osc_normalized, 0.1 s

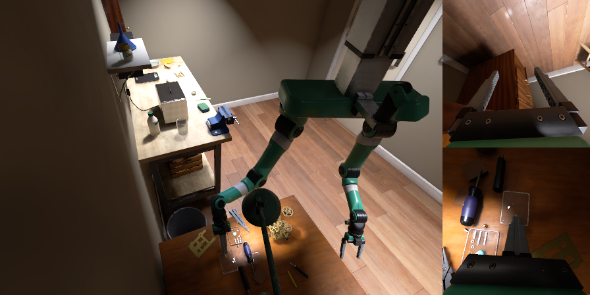R 361 -476 787, 60 16 -79, 26 -96 0, 0. L 329 200 637, 48 0 -88, 0 100 0, 80. Base. Camera 746 -509 1845, -72 1 -70, 0 100 1

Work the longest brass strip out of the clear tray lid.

[-0.005, 0.001, -0.027, -0.004, -0.012, 0.000, 1.00, 0.000, 0.000, 0.000, 0.000, 0.000, 0.000, -1.00, 0.000, 0.000, 0.000]
